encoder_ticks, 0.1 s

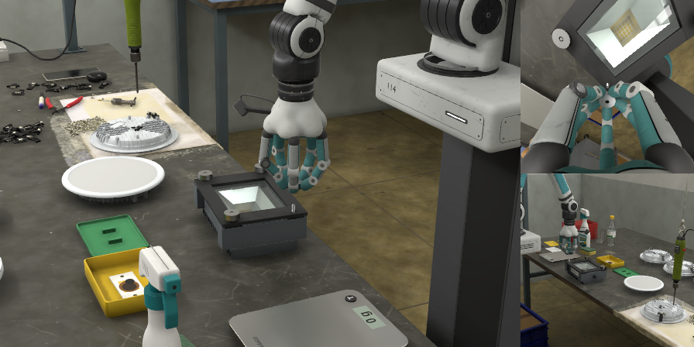R joints -3 14 138 0 28 -163, 409 20 129, 0 0 -100, -97 24 0, 21, tips 0 -17 145, 16 -6 145, 11 15 146, -11 15 146, -18 -6 146. Torso joints 677. Camera 1080 1187 716, -42 -82 -39, -89 46 0
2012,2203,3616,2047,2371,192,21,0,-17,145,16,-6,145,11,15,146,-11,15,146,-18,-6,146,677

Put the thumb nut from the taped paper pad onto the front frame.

2013,2204,3616,2047,2370,192,6,0,-9,142,6,1,139,5,4,140,-5,3,139,-7,2,139,677
